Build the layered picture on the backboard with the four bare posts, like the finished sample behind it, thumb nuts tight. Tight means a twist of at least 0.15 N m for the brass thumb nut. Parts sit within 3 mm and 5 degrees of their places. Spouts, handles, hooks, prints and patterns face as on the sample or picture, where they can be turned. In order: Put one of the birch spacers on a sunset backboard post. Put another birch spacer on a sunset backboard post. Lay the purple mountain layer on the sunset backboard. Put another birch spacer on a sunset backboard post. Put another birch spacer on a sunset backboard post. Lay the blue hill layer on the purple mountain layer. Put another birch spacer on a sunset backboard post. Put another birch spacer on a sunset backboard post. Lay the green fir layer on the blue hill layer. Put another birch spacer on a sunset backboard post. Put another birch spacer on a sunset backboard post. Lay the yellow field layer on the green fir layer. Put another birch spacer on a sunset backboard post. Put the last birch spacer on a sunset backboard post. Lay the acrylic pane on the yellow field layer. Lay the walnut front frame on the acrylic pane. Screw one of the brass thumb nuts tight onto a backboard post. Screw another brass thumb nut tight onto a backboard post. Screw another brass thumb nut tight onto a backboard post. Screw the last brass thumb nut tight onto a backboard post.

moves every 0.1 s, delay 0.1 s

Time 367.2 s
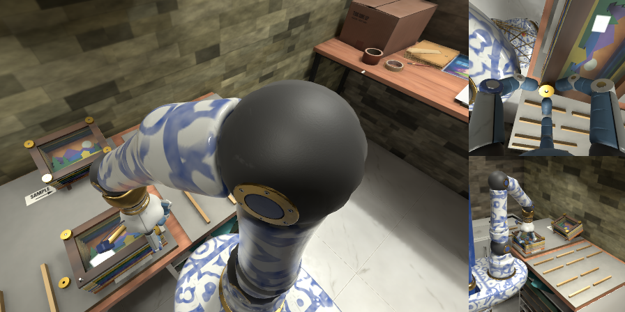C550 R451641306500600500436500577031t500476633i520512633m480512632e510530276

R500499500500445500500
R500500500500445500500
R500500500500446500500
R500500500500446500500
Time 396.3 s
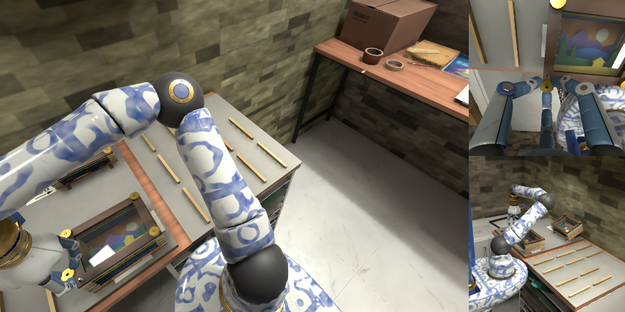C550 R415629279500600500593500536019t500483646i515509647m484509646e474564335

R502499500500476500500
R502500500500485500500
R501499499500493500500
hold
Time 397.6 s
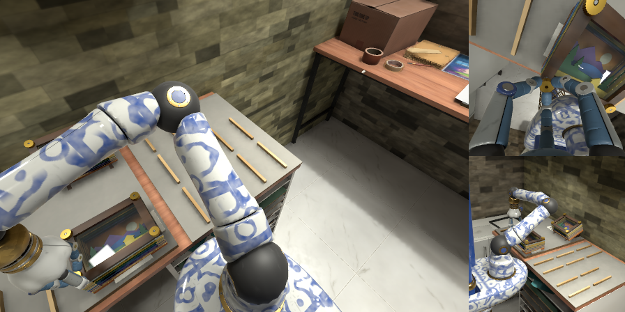C550 R416635279500600500581500559019t500482647i515508646m484509646e472569337

R500507500
R501505500
R501503500
R500501500
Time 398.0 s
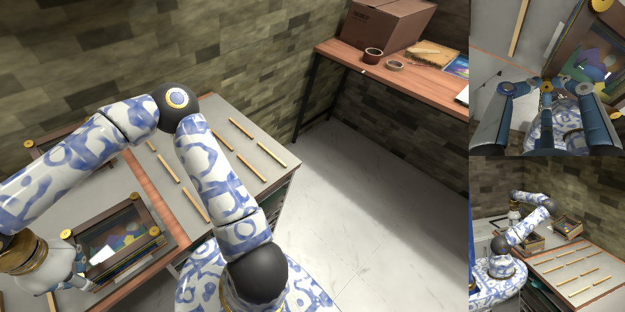C550 R416637279500600500581500559019t500483647i515508646m484509646e471570338

hold
hold
R500501500500512500500
R500501500500527500500e503491496
R500501500500541500500
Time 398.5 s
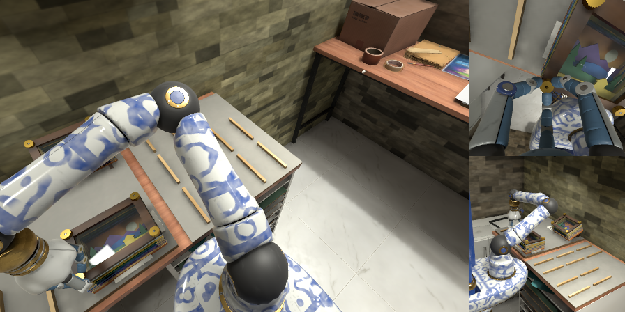C550 R416638279500600500591500542019t500483647i515508646m484509646e472568337

R500501500500550500500
R500500500500553500500
R500501500500554500500
R500501500500555500500e509479482
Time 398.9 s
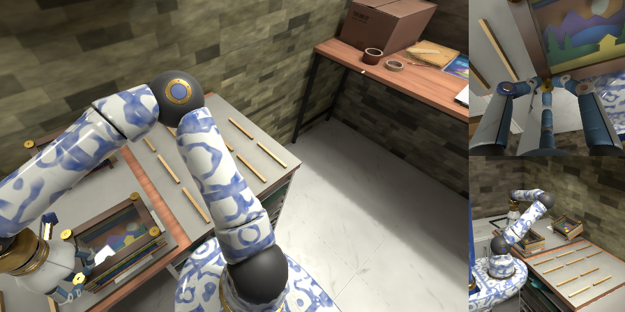C550 R416638279500600500594500465019t500483646i515508646m485509646e476558330

R500501500500555500500
R500501500500554500500
R500501500500554500500
R500501500500554500500
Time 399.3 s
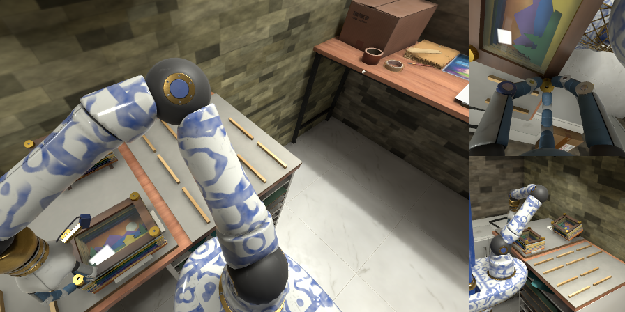C550 R416638279500600500537500407019t500483646i515508646m485509646e480548320

R500501500500555500500e507483476
R500501500500555501500
R500501500500555501500
R500501500499554500500
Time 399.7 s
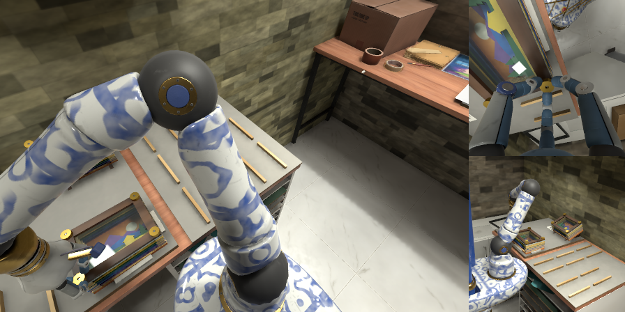C550 R416638279500600501455500411019t500483646i515508646m485509646e484541309

R499501500499554500500
R499501500500554500500t499509496i490496495m510492495
R500501500500555500500e502494483
R500501500500555500500
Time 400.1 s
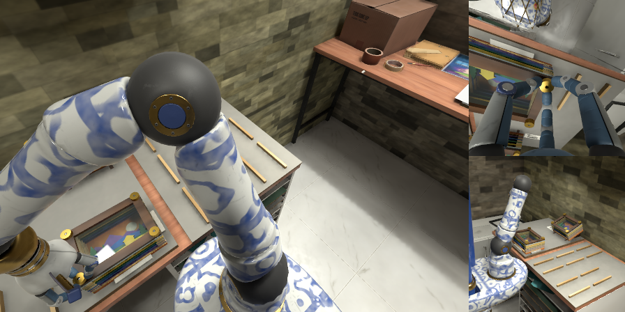C550 R416638279500600500404500473019t500483646i515508646m485509646e485537300

R500501500500554500500
R500501500500554500500
R500501500500555500500
R500501500500555501500
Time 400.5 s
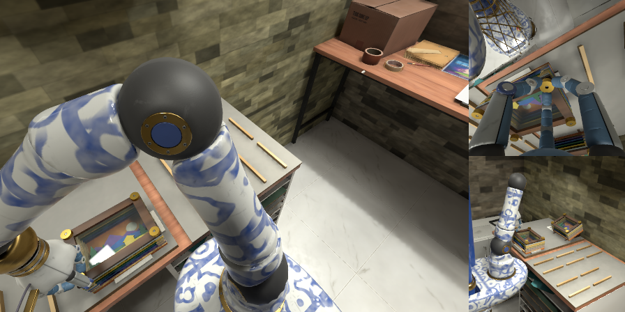C550 R416638279500600500415500553019t500483646i515509646m485509646e485536293

R500501500500554501500
R500501500499555500500
R500501500499555500500
R500501500500554500500
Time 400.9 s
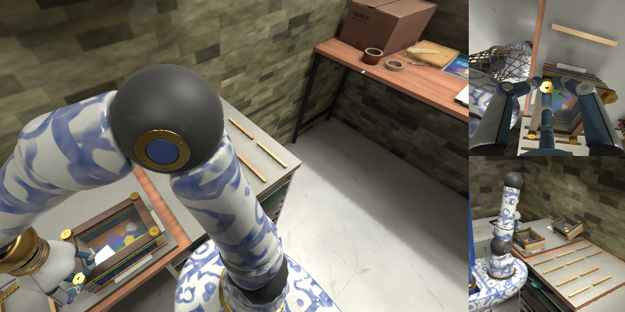C550 R416638279500600500482500598019t500483646i515509646m485509646e486535289

R500501500500554500500
R500501500500554500500
R500501500500553500500
R500501500500545500500
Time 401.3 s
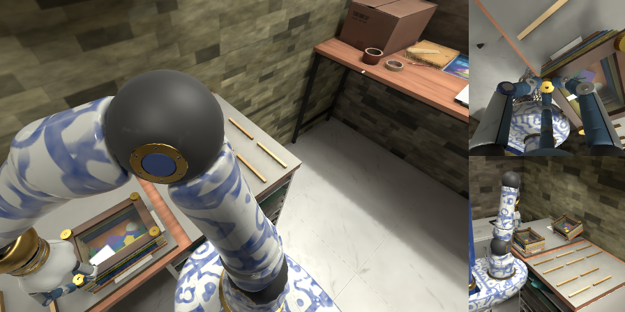C550 R416638279500600500560500580019t500483646i515509646m484509646e486534286

R500501500500532500500
R500501500500518500500
hold
hold
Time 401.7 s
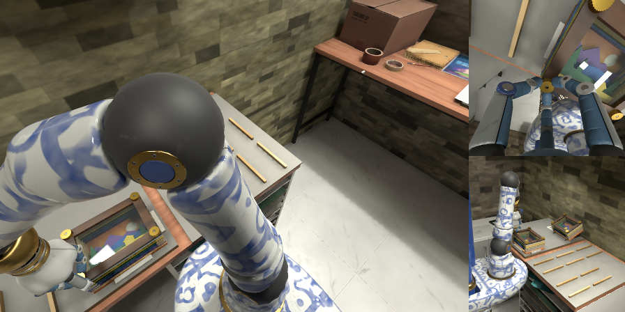C550 R416638279500600500582500557019t500483646i515509646m484509646e486534285

R500500500t499507497i493496497m508494496
Rt500502499i497499499m503498499
R500499500t500499500i501500500m499500500
Rt500499500i501501500m499501500
R500497500t500498500i502501500m499501500
R501494500t500498500m498501500
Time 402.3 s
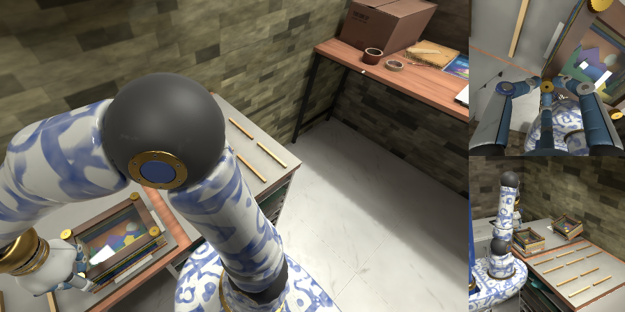C550 R416638279500600500582500558023t500481647i517510647m483510647e487534285

R501488500t500494500i505503500m495502500
R500484500
R500485500m497502500
R500488500t500498500i502501500
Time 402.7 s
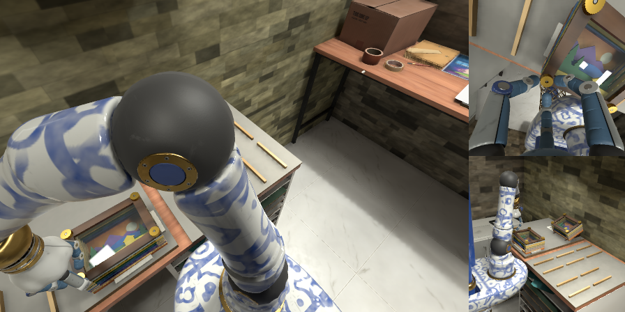C550 R416632279499600500582500558032t500476647i521512647m479512647e490533284

R500493500
hold
hold
hold
Rt500497501i503502501m497502501
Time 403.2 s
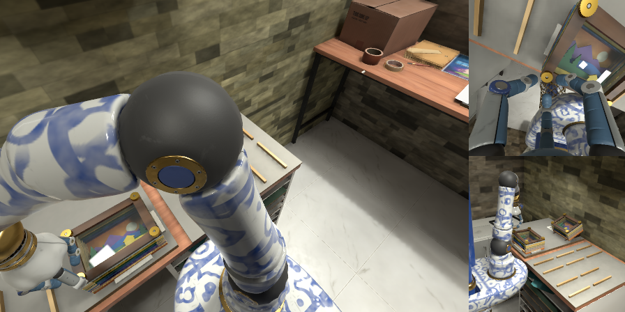C550 R416630279500600500582500558035t500474647i522513647m478512647e490533284

Rt500484504i515508504m486509504
Rt500466505i532518505m468518505
Rt500456501i542524500m458524500
Rt500461497i536521496m464521496
Rt500475495
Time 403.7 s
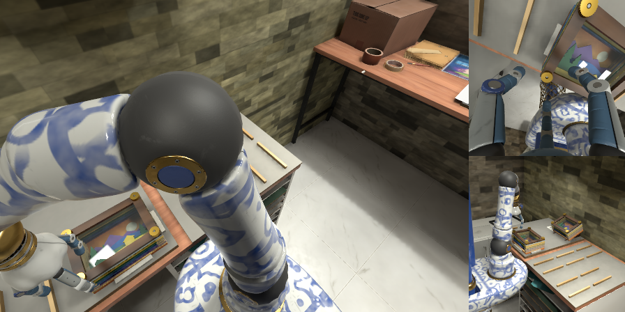C550 R416630279500600500582500558113t500436651i556532651m444532651e490533284

Rt500487496
hold
hold
Rt500501500
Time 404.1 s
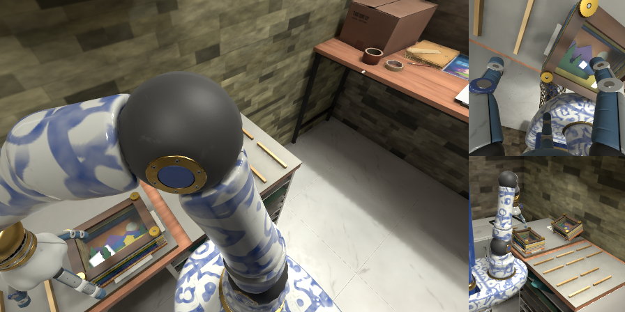C550 R416630279500600500582500558142t500417647i571541647m430541647e490533284

R500500500500497500500t500510500i495497499m504497499
R500499500500492500500t500513500i491495499m509494499
R500498500500485500500t500511500i490495500m509494500
R500497500500476500500t500508500i490494500m509495500
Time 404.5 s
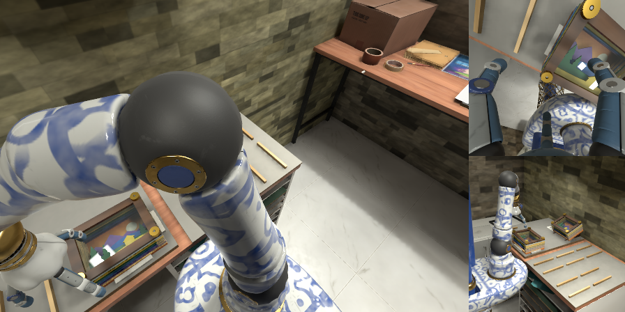C550 R416630279500600500576500565130t500428647i564537647m436537647e490533284

R500497500500468499500t500506500i490494500m510494500
R500498500500465499500t500505500i490494500m510495500e500501505
R500499500500465500500t500505500i490494500m510495500
R501500501500464500500t500506500i490494500m510495500
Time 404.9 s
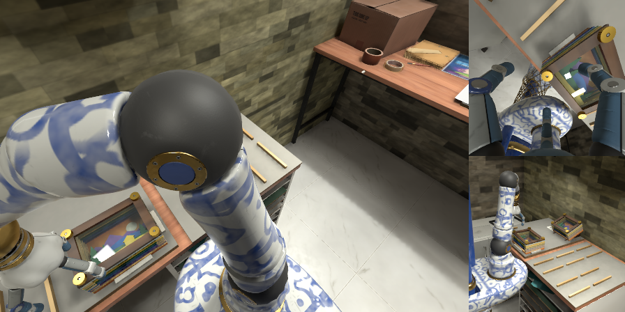C550 R416628279500600500537500593107t500436647i552530647m447530647e490533285

R501500500500464500500t500507500i490494500m510494500
R500500500500464500500t500508500i490494500m510494500
R500500500500464500500t500508500i490494495m510494496
R500500500500464500500t500509500i490494491m510494492
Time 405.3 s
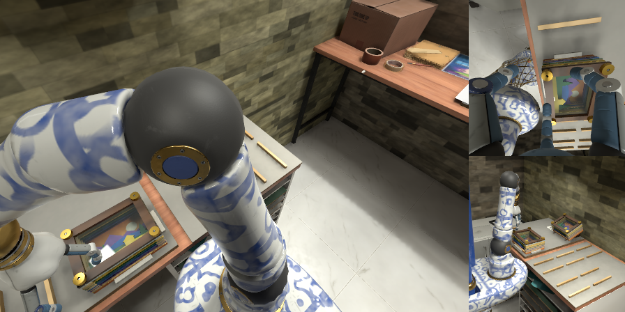C550 R416628279500600500482500598084t500444647i541523647m459524647e490533286

R500500500500465500500t500509500i490494488m510494489
R500500500500465500500t500509498i490494490m510494489
R500500500501464500500t500511493i491495494m510494493
R500500501501464500500t500512489i497498498m503498497
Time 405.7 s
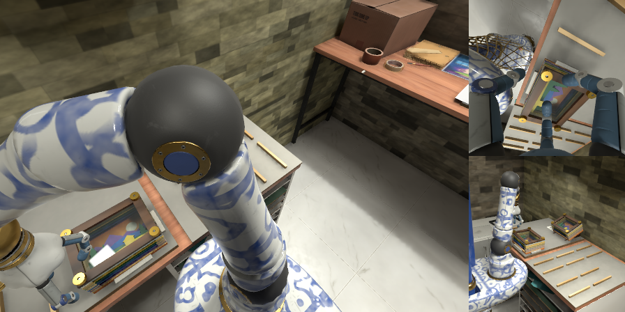C550 R416628279500600501434499575056t500456646i527515634m472516635e490533286

R500499500500464500500t500512488i497498499m502499499e499500506
R500499500500464500500t500511492i498499500m502499500
R500500500500464500500t500508496
R500500500500465499500t500499503i496498498m504498498
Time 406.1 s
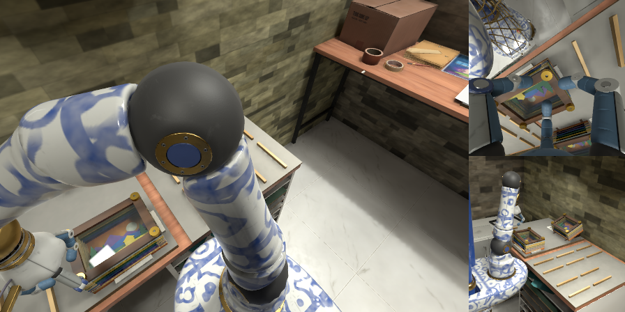C550 R416629279499600501404499528040t500471633i524513633m476514633e490533288

R500500500500465499500t500494503i499500500m501499500
R500500501500465500500t500499499
R501500500500464500500t500503497
R500500500500464500500
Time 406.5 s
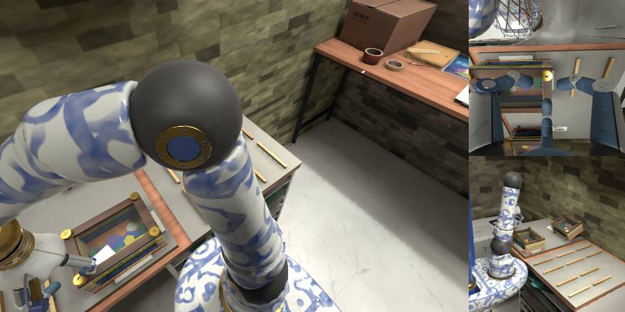C550 R416629279500600501403500474039t500469634i522513633m477513633e490534290

R500500500500464500500t500504499
R500499500500464500500
R500499500500464500500e499502509
R500500500500464500500
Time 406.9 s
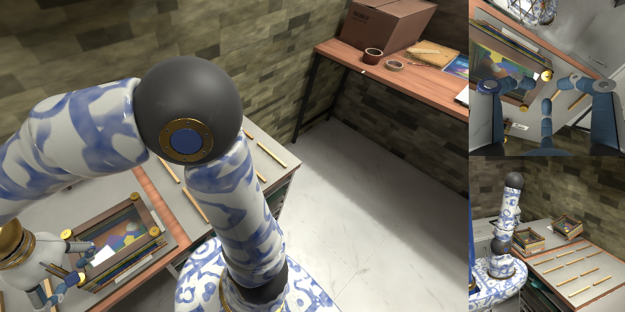C550 R416629279499600500432500427036t500474633i522513633m477513633e490534293

R500500501500464500500
R501500500500464500500
R500500500501465500500
R500500500500464500500
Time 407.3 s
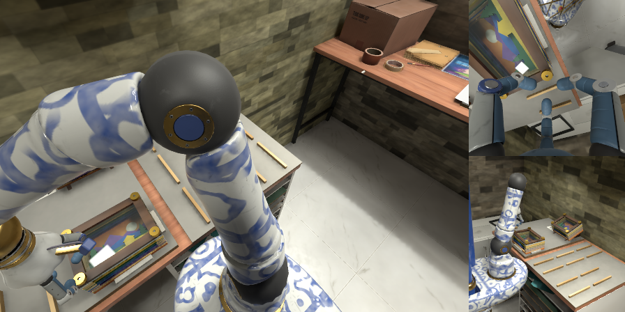C550 R416629279500600500481500402036t500474633i522513633m477513633e490535297

R500501500500464500500
R500501500500464500500e497506517
R500501500500465500500
R500502501500465500500
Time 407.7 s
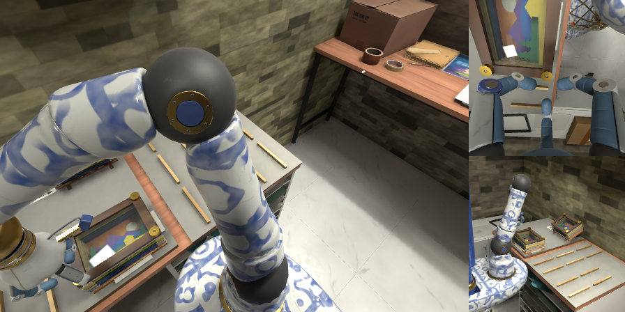C550 R416629279500600500535500406036t500474633i522513633m477513633e488537304

R500502500500464500500
R500502500500464500500
R500502500500464500500
R500502500500464500500
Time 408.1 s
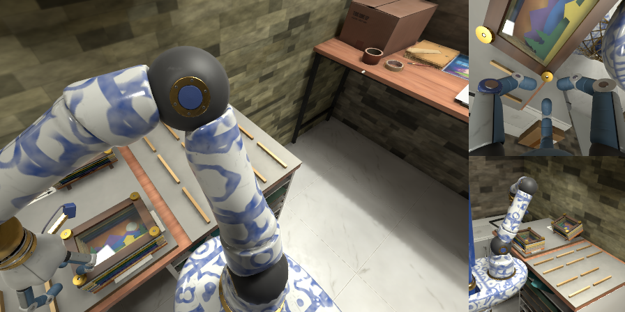C550 R416630279500600500579500439036t500474633i522513633m477513633e486541312

R500503500500465500500
R501504500500464500500
R501505500500466500500
R500507500500467500500
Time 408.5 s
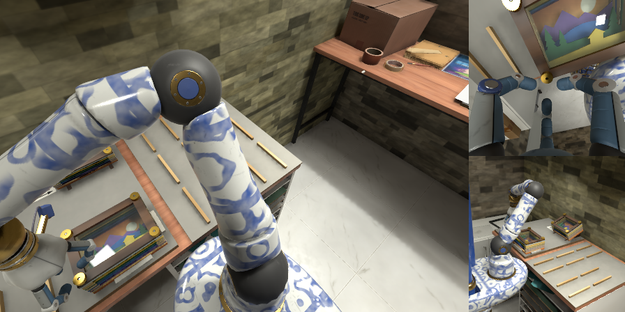C550 R416631279500600500599500490036t500474633i522513633m477513633e483547320

R500507500500472500500
R500505500500481500500
R500503500500489500500
R500501500
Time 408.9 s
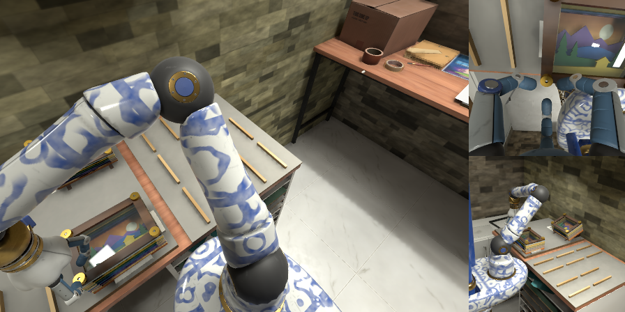C550 R416634279500600500596500526036t500474633i522513633m477513633e480551324

R501500500500499500500
hold
R500500500
R500502500
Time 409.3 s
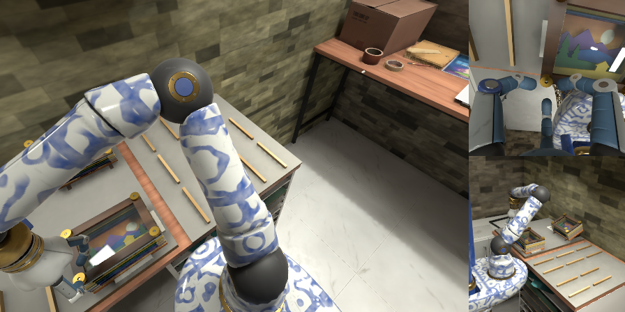C550 R416634279500600500596500529036t500474633i522513633m477513633e480551325

R500505499
R500510499
R500514500
R500512500
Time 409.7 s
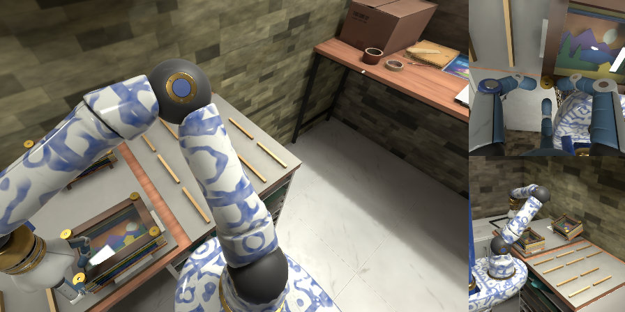C550 R416638279501600500596500529036t500474633i522513633m477513633e479552325

R500507500
R501504500
hold
R500500500
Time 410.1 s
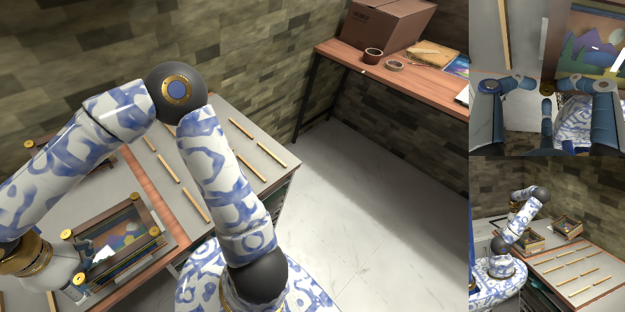C550 R416641279501600500596500529036t500474633i522513633m477513633e478553325

Rt500502500i497498500m503499500
Rt500504500i496497500m505497500
Rt500504500i495497500
Rt500504500i495497500m505497500
Rt500503500i495498500m505497500
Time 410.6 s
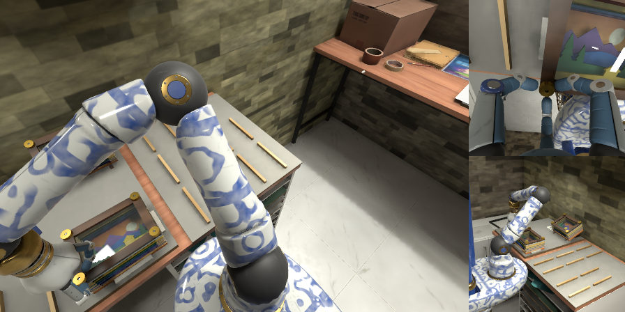C550 R416641279500600500596500529027t500478633i518510633m481510633e478553325

Rt500503500i495497500m505497500
Rt500504500i500500499m503499500
Rt500499500i499499499m502499499
Rt500501499i495498497m504498497
Rt500503497i492496495m507496495
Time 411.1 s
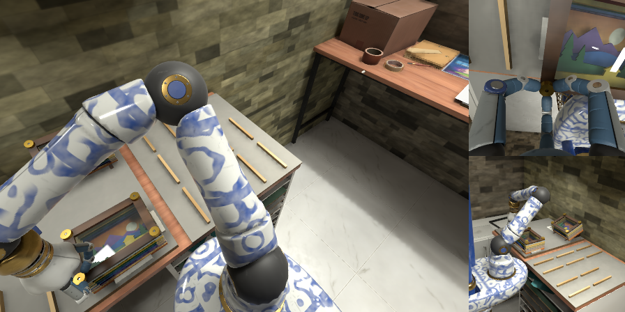C550 R416641279500600500596500529022t500480633i516509633m485509634e478553325

R500500500500502500500t500503498i494497497m505497497
R499500500500512500500i494497497m506497497
R499499500500525500500
R500499500500539500500i494496497m506496496
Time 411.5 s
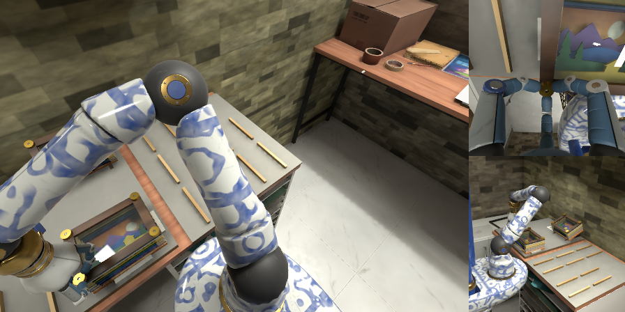C550 R416641279500600500600500509020t500481632i515509633m485509633e479550323

R500500500500549500500t500503498i493496496m507496495
R500500500500554500500t500504498m507495495
R500500500500555500500i492497495m508495495
R500500500500554499500
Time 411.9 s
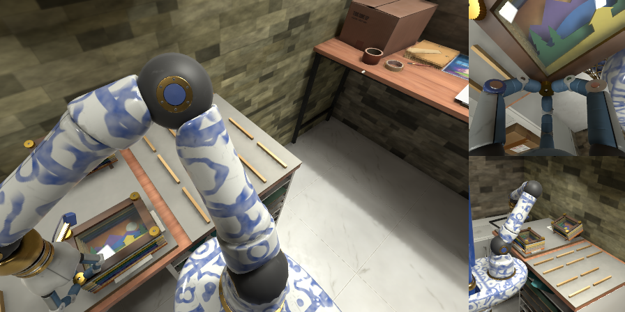C550 R416641279500600500577500436019t500481632i515508633m485508632e482543312

R500499501500554499500
R500499501500554500500i492497496
R500500501500554500500
R500500501500554500500
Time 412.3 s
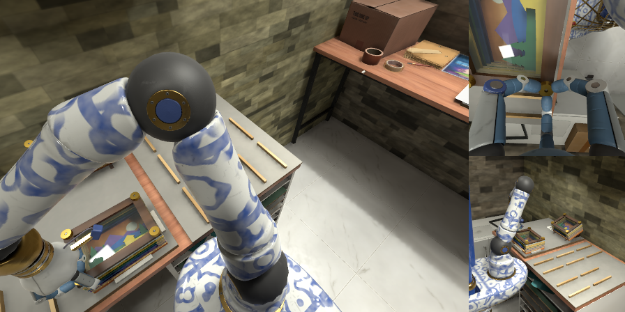C550 R416641279500600499504499400019t500481632i515508632m485508633e483538302

R501500500500554499500
R501500500500555499500
R501500501500554500500
R501500500500554500500
